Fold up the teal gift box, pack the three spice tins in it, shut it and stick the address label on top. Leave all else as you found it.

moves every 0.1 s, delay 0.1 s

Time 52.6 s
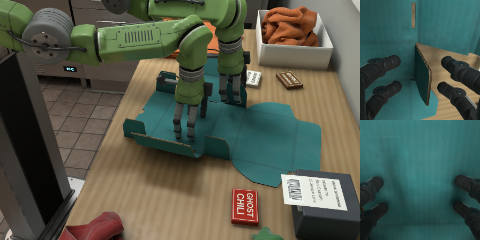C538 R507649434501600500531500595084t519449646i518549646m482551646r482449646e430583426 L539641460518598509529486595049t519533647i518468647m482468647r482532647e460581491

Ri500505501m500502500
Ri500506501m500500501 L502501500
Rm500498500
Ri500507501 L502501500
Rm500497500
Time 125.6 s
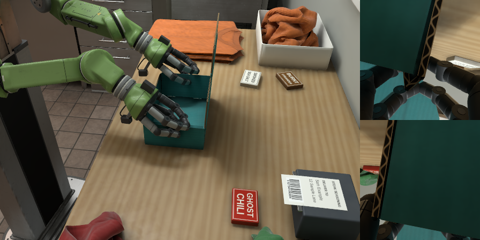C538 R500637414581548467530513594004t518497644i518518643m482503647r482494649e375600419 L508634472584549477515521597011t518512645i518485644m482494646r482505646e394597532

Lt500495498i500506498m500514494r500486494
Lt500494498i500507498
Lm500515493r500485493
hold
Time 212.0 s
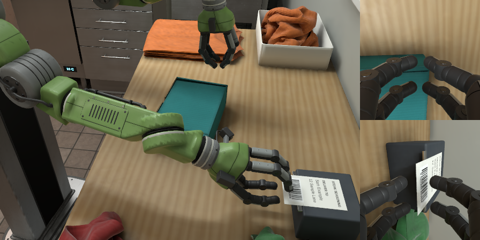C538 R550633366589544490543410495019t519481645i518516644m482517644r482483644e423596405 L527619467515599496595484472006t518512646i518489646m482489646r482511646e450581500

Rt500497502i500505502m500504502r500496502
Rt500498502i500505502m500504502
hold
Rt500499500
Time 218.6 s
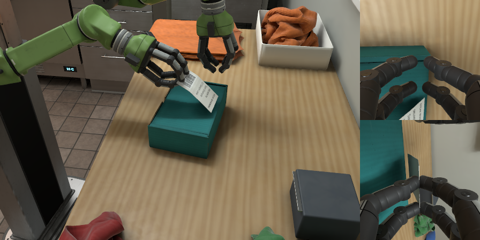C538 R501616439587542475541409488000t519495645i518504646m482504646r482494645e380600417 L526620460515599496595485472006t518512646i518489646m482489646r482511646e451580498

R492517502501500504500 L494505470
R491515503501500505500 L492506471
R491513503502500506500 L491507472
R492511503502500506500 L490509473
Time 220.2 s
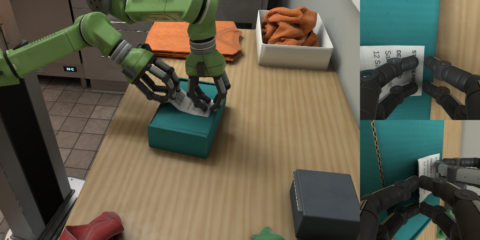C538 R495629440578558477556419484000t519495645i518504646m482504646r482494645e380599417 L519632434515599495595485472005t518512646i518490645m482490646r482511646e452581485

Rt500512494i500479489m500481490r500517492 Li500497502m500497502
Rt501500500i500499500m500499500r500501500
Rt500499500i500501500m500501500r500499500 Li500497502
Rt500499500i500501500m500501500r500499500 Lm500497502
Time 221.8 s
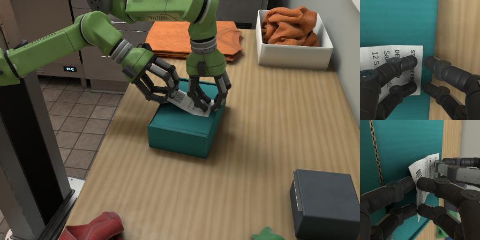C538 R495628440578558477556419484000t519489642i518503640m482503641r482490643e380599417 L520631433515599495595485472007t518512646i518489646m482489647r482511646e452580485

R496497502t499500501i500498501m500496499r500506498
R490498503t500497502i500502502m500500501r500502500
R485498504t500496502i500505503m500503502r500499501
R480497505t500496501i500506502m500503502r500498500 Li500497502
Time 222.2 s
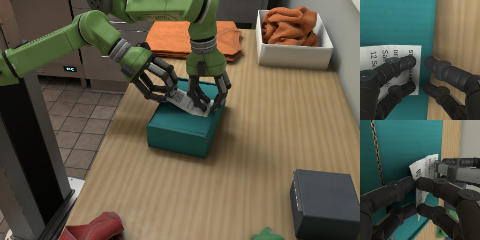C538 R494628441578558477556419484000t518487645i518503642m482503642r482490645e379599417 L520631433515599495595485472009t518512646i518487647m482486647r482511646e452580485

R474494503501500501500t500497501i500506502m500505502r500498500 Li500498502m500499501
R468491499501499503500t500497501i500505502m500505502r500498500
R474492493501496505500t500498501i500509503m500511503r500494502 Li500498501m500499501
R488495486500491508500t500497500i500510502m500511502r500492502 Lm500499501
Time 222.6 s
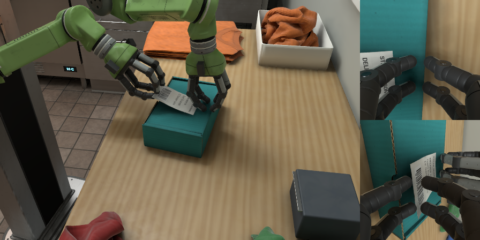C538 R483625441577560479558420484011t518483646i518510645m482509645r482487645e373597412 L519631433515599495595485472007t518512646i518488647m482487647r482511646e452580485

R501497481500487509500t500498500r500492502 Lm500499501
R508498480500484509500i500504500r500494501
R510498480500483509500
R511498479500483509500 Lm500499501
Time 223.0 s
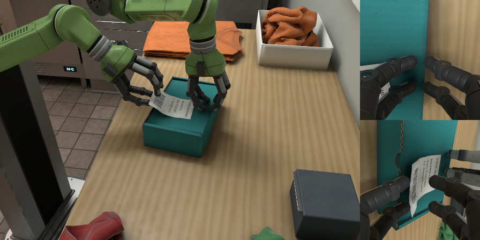C538 R483625434572569493569428496022t518481647i518519647m482518647r482478647e367595414 L519631433515599495595485472007t518512646i518488647m482488647r482511646e452580485

R511498480500483509500
R512498481500483509500r500501500 Li500498501
R511501483500485508500r500502499 Lm500500501
R510506486500489506500 Li500498502
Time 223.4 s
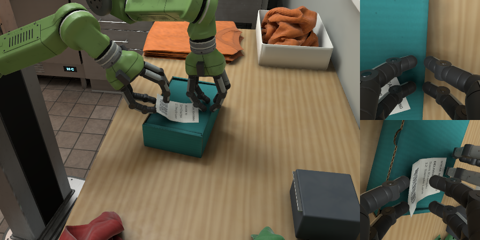C538 R488624426562578509577437513023t518481647i518519647m482519647r482478647e373594421 L519631433515599495595485472007t518512646i518489647m482488647r482511646e452580485

R509511491500494504500r500502499 L501506501
R507513495500497502500r500502500 L503505501
R506515498 L505505501i500496502
R506516499 L505505500
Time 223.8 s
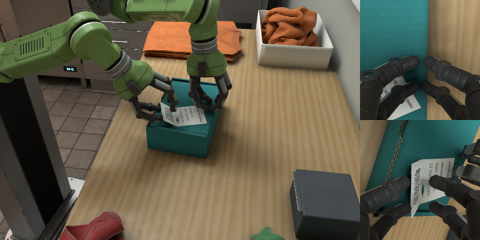C538 R491628422557581514578441520023t518481647i518519647m482519647r482480646e380595422 L520632433515599496595485472004t518512646i518491646m482491646r482511646e452580485

R505512501 L499504501500500500500i500493502m500495501
R503508502r500500501 L489504504m500494502
L481504506i500492502m500494502
R501506502r500497502 L478505507i500492502m500493502
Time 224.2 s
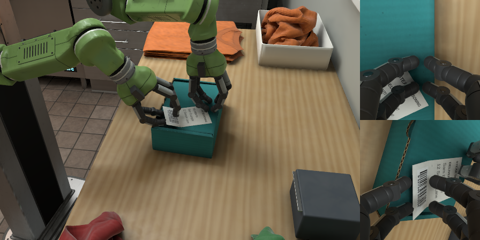C538 R492631422557581514578441519020t518483646i518519647m482519647r482484645e382596422 L519632434515599496595484472004t518512646i518491646m482492646r482511646e452580485

Rr500496502 L479505508i500492503m500493503
Rt500496502 L479504508m500492502
Rr500495502 L479504508m500492503
Rt500495502r500495502 L478505508i500493503
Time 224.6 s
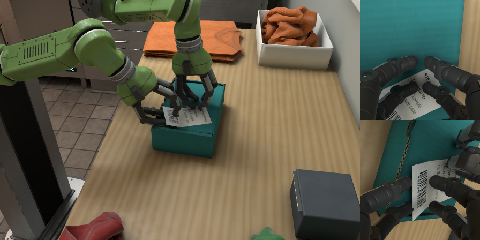C538 R492631422557581514578441519020t518484646i518519647m482519647r482484646e382596422 L511632436516599495595484472006t518512646i518489646m482490646r482511646e445584489

Rr500494502 L478505508
Rt500494502 L478505508
Rr500493502 L479505508
Rt501493502 L479504508i500493502
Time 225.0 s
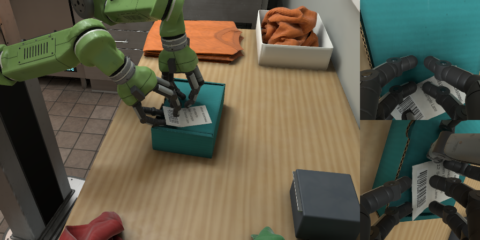C538 R492631422558581514578441519020t518483646i518519647m482519647r482483646e382596422 L502632439516599495595484472006t518512646i518489647m482488647r482511646e439586493

Rr500493502 L483504506
Rr500493502 L491504504
Rt500493503r500493502 L497504502i500493502
hold
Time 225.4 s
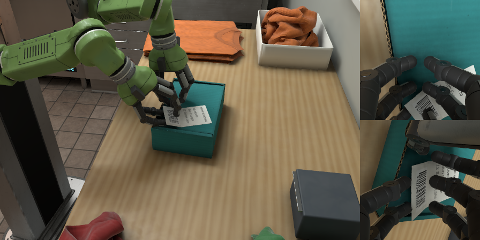C538 R492631422558580514578441519021t518482646i518519647m482519647r482482646e382596422 L497632440516599495595484472007t518512646i518488647m482488647r482511646e435587496

Rt500493503r500493502
R499506501501500497500t500503501i500495500m500495500r500498501 L500499503
R498503501502501491500t500504500r500499500 L500490505
R497501501503501485500t500505500i500495500m500495500 L507482512500499500500i500495502m500496501
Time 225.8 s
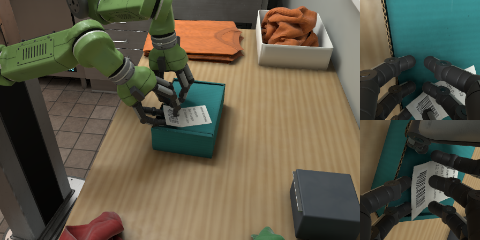C538 R492631422560579515576438519017t518484647i518517647m482517647r482483646e381596422 L497632441515599496595484472011t518512646i518485648m482486648r482511646e435587496

R496497501504501482500t500505500i500495500m500495500 L518478520500497500500i500503499m500502499
R495496501504501482500t500505500i500495500m500495500r500497501 L528480529500496500500i500506498m500504498
R495495501504501483500t500500499i500495500m500495500 L534482534500495500500i500506498m500504498
R496495501503501485500t500499500i500495500m500495500 L537486535500496500500m500503499
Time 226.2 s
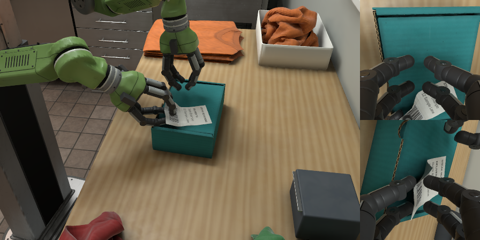C538 R492629422576562518561422515006t518489647i518511647m482511647r482484646e370597425 L505624450515599496596484476009t518512646i518486647m482486647r482511646e437584498

R497496500502501489500i500495500m500495500 L540488533500496500500
R498498500501501494500i500497500m500498500r500501500 L538491527
R499499500501500497500t500508497i500490495m500489495r500512496 L534493521501499499500
R499495501501500498500t500513494i500484491m500484491r500519493 L524496513
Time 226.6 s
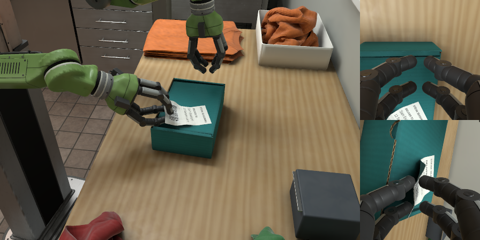C538 R491628422584552519550414512003t518488647i518506647m482506647r482483646e364597427 L521619462514599496597485480007t518512646i518488647m482489646r482511646e446581499

R501489501501501498500 L511498506
R502484503500502497500t500513494i500483490m500485491r500515493
R503481504500502496500t500515492i500480488m500482489r500517491
R504480506501504496500t500516492i500479487m500480488r500519490
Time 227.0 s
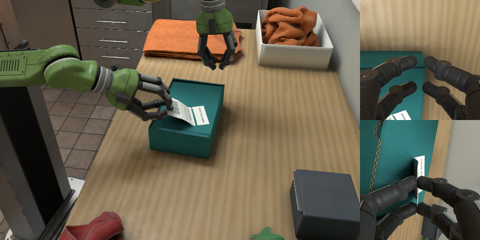C538 R493623423585549518548413510000t519491645i518503644m482501644r482489644e363597427 L526619464515599497597485480007t518512646i518488647m482489646r482511646e450580499

R508480509501506497500t500516491i500478486m500480487r500519490
R511480515500510497500t500516491r500519490
R513481520500513497500t500518490i500475483m500477485r500523488
R513484525501515497500t500521488i500472481m500474482r500525486
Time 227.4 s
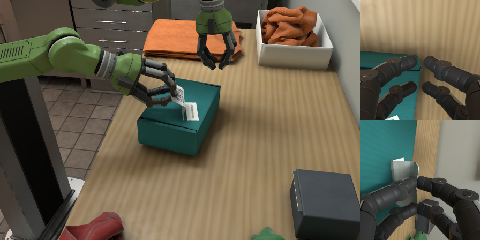C538 R496616427589545508545411505000t519491645i518502644m482501644r482490644e364596423 L526619464515599497597484480007t518512646i518488647m482489646r482511646e450580499

R512490526501517497500t500523487i500471479m500472480r500526485
R510493524500517497500
R507495520500515498500
R504496514501511499500
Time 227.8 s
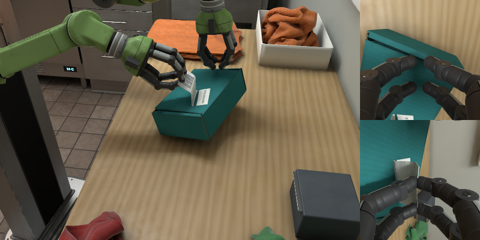C538 R501612436590542488542409495000t519492645i518502644m482501644r482491643e372597416 L526619464515599497597484480007t518512646i518488647m482489646r482511646e450580499

R502497507501506499500
hold
hold
hold
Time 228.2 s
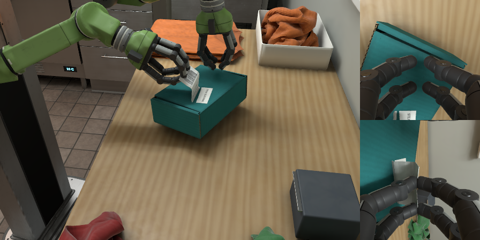C538 R502611439589542482541409492000t519492645i518502644m482501644r482491643e378599417 L526619464515599497597484480007t518512646i518488647m482489646r482511646e450580499

L499499500
hold
hold
hold
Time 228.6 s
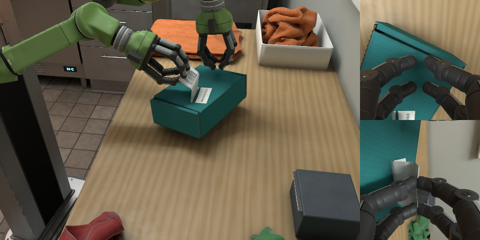C538 R502611438589542482541409492000t519492645i518502644m482501644r482491643e378599417 L526619464515599497597485480007t518512646i518488647m482489646r482511646e450580499

hold
hold
hold
hold
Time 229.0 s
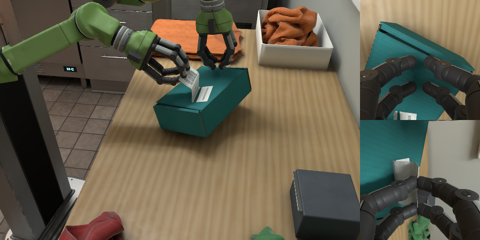C538 R502611438589542482541409492000t519492645i518502644m482501644r482491643e378599417 L526619464515599497597484480007t518512646i518488647m482489646r482511646e450580499

hold
hold
hold
hold
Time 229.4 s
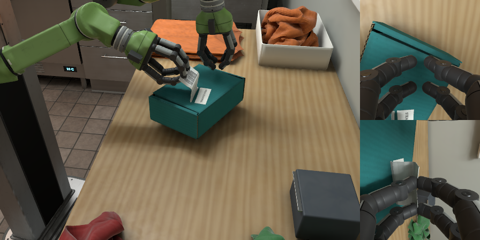C538 R502611439589542482541409492000t519492645i518502644m482501644r482491643e378599417 L526619464515599497597484480007t518512646i518488647m482489646r482511646e450580499

Rt499523486r501525486
hold
hold
hold
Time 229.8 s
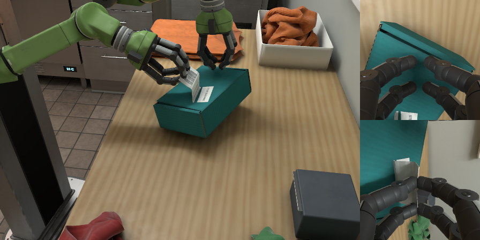C538 R502611438589542482541409492000t518492645i518502644m482501644r482491643e378599417 L526619464515599497597484480007t518512646i518488647m482489646r482511646e450580499

hold
hold
hold
hold
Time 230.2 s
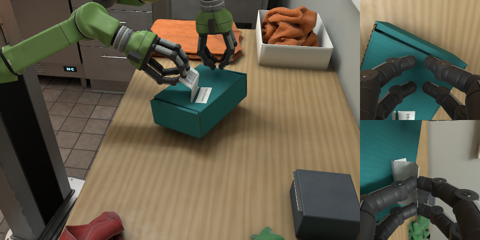C538 R502611439589542482541409492000t518492645i518502644m482501644r482491643e378599417 L526619464515599497597484480007t518512646i518488647m482489646r482511646e450580499

hold
hold
hold
hold
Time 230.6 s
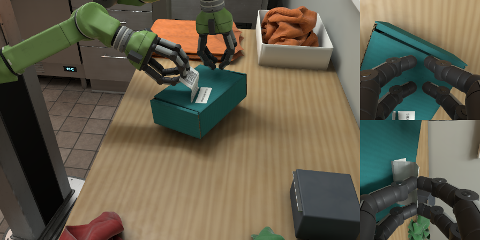C538 R502611438589542482541409492000t518492645i518502644m482501644r482491643e378599417 L526619464515599497597484480007t518512646i518488647m482489646r482511646e450580499

hold
hold
hold
hold
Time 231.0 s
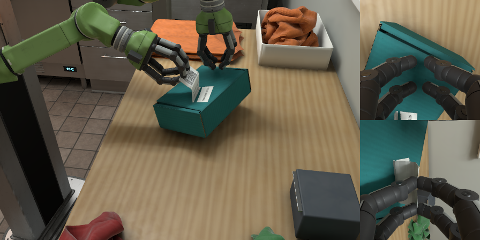C538 R502611438589542482541409492000t518492645i518502644m482501644r482491643e378599417 L526619464515599497597484480007t518512646i518488647m482489646r482511646e450580499

hold
hold
Ri501471478m501472480r501525487
hold
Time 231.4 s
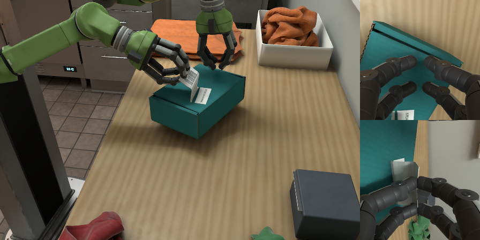C538 R502611438589542482541409492000t518492645i518502644m482501644r482491643e378599417 L526619464515599497597484480007t518512646i518488647m482489646r482511646e450580499

hold
hold
hold
hold
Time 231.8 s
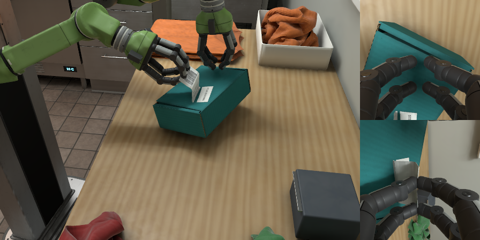C538 R502611438589542482541409492000t518492645i518502644m482501644r482491644e378599417 L526619464515599497597485480007t518512646i518488647m482489646r482511646e450580499

hold
hold
hold
hold
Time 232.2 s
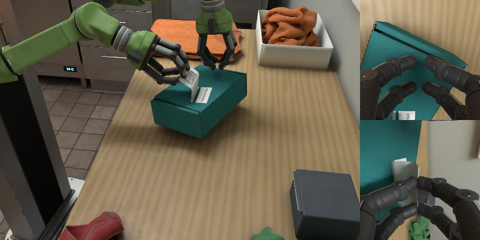C538 R502611439589542482541409492000t518492645i518502644m482501644r482491644e378599417 L526619464515599497597484480007t518512646i518488647m482489646r482511646e450580499

hold
hold
hold
hold
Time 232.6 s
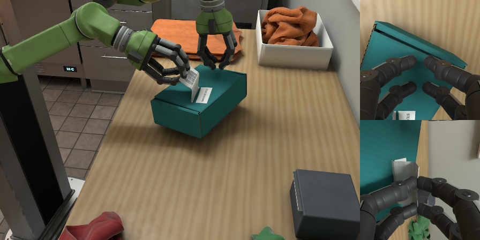C538 R502611438589542482541409492000t518492645i518502644m482501644r482491644e378599417 L526619464515599497597484480007t518512646i518488647m482489646r482511646e450580499

hold
hold
hold
hold
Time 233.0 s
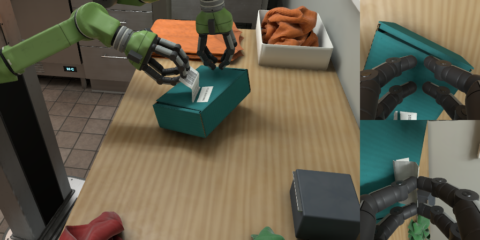C538 R502611438589542482541409492000t518492645i518502644m482501644r482491644e378599417 L526619464515599497597484480007t518512646i518488647m482489646r482511646e450580499

Ri501471478m501472480r501524487
hold
hold
hold
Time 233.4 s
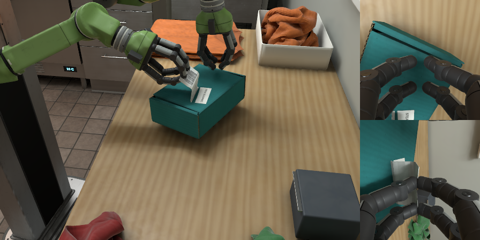C538 R502611438589542482541409492000t518492645i518502644m482501644r482491644e378599417 L526619464515599497597484480007t518512646i518488647m482489646r482511646e450580499

hold
hold
hold
hold
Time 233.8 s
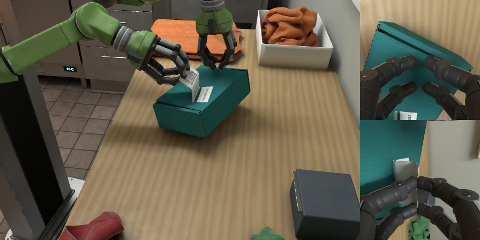C538 R502611438589542482541409492000t518492645i518502644m482501644r482491644e378599417 L526619464515599497597485480007t518512646i518488647m482489646r482511646e450580499

hold
hold
hold
hold
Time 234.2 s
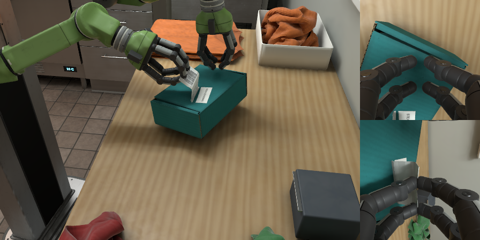C538 R502611439589542482541409492000t518492645i518502644m482501644r482491644e378599417 L526619464515599497597484480007t518512646i518488647m482489646r482511646e450580499

hold
hold
hold
hold
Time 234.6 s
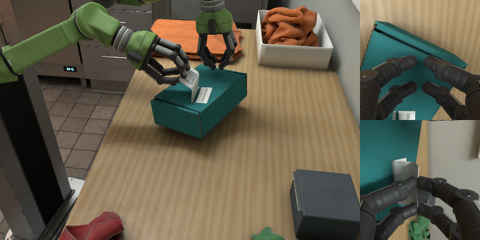C538 R502611438589542482541409492000t518492645i518502644m482501644r482491644e378599417 L526619464515599497597484480007t518512646i518488647m482489646r482511646e450580499

hold
hold
Rt499523485i501470478m501472480r501524488
hold
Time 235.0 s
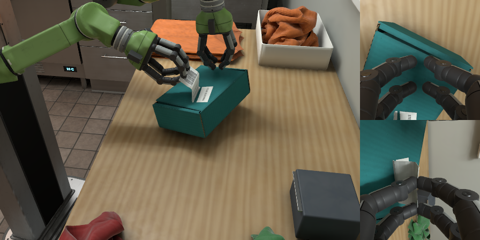C538 R502611438589542482541409492000t518492645i518502644m482501644r482491644e378599417 L526619464515599497597484480007t518512646i518488647m482489646r482511646e450580499

hold
hold
hold
hold
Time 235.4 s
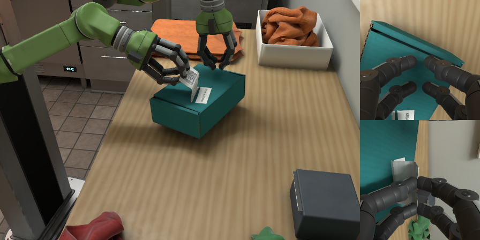C538 R502611438589542482541409492000t518492644i518502644m482501644r482491644e378599417 L526619464515599497597484480007t518512646i518488647m482489646r482511646e450580499

hold
hold
hold
hold
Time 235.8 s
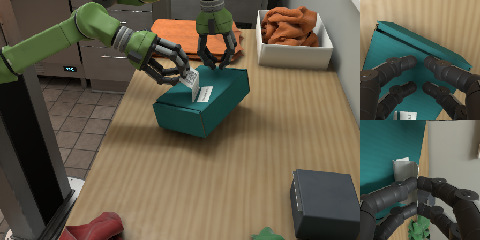C538 R502611438589542482541409492000t518492644i518502644m482501644r482491644e378599417 L526619464515599497597484480007t518512646i518488647m482489646r482511646e450580499

hold
hold
hold
hold
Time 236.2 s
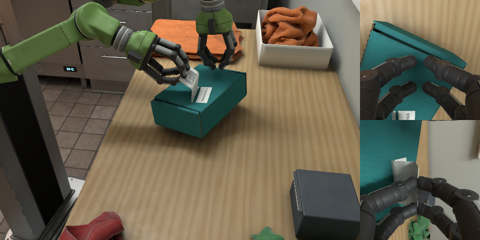C538 R502611438589542482541409492000t518492644i518502644m482501644r482491644e378599417 L526619464515599497597484480007t518512646i518488647m482489646r482511646e450580499

hold
hold
hold
hold
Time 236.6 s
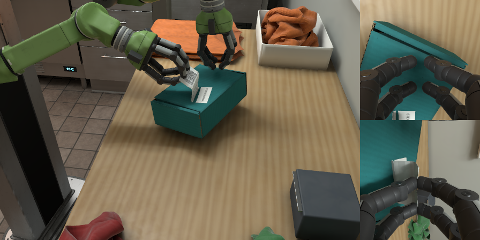C538 R502611438589542482541409492000t518492644i518502644m482501644r482491644e378599417 L526619464515599497597484480007t518512646i518488647m482489646r482511646e450580499

hold
R499502500501500503500 L499500494500505500500
R500506499502500507500 L499501488499509500500
R501507499503500509500 L500502485499512500500
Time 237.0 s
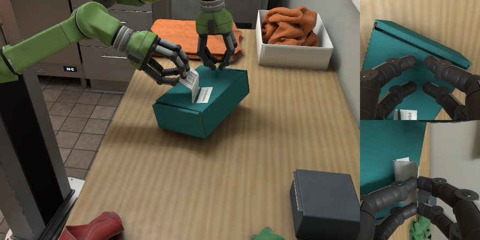C538 R502612438588545482544411491000t518492644i518502644m482501644r482491644e378598417 L526619463515599497596485476007t518512646i518488647m482489646r482511646e450580499

R501507499503500509500 L500502485500513500500
R501507499502500510500 L500501484500513500500
R501508499502501510500 L499501484500513500500
R501507499503501510500 L499501484500512499500
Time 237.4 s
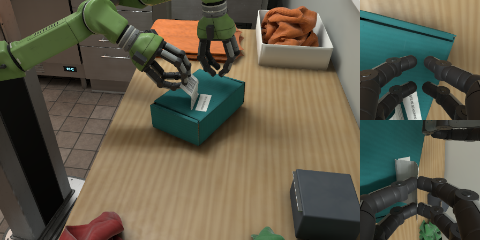C538 R503616438580557483556418489000t518492644i518502644m482501644r482490644e382598420 L526620456514599494590485460007t518512646i518488647m482489646r482511646e452579496

R501507499503500510500 L499502485500512499500
R501507499502500509500 L500501485499512500500
R500508498501500509500t500522487r501524487 L500501487499511500500
R500506499501501506500 L500500492
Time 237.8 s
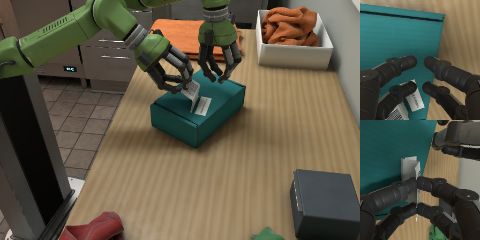C538 R504619437572567485566426486000t518492644i518502644m482501643r482490644e388596422 L527621450513599491582485445007t518512646i518488647m482489646r482511646e454579493

R499503499 L499500498500502500500
L499499500
hold
R498502499500500501500 L498500500
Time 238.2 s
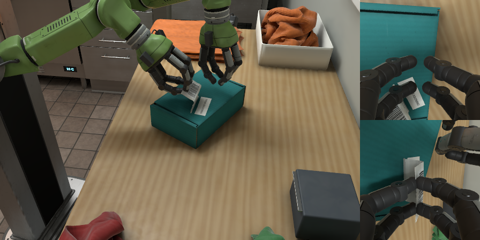C538 R504620437570570485568428485000t518492644i518502644m482501643r482490644e390596422 L527621448512599491580485442007t518512646i518488647m482489646r482511646e455579492

R497502499500500502500 L494508500500501499500
R497501500501501503500 L490517500500502499500
R496501500501501503500 L490520499500502500500
R496501500501501503500t500523486i500471479r500525486 L492516499
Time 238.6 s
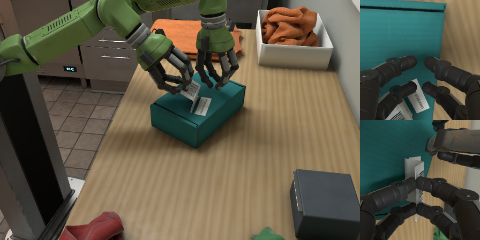C538 R504620438568571485570430484000t518492645i518502644m482501643r482490644e390596423 L524626448513599490579484440007t518512646i518488647m482489646r482511646e453581493

R497502500501501504500 L495512499500501500500
R497502500501502504500 L497510501
R497501499500502504500 L499508501
R497501500500501504500 L500506500
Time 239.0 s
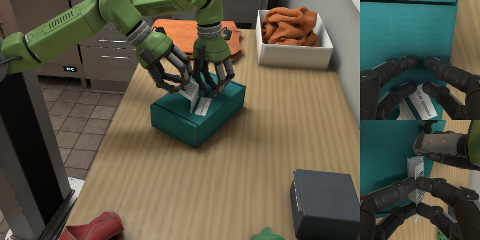C538 R503620438565574485572433482000t518492645i518501643m482501643r482490644e392595423 L523631448512599490578484439007t518512646i518488647m482489646r482511646e451584494

R497501499501501503500 L499506500
R497500499501502503500 L499506500
R497500499501502503500i500472481 L499507500
R498500500 L499508500
